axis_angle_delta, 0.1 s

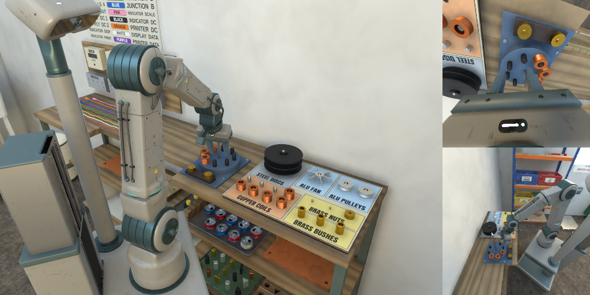R 333 323 102, 20 26 -94, -80 60 -1, 45. Base. Camera 78 -622 668, 23 84 -49, 96 -29 -4

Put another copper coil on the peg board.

position: -2.9 3.6 -0.2; rotation: 0.24 0.04 -0.97 2.1
base: 0.0 0.0 0.0
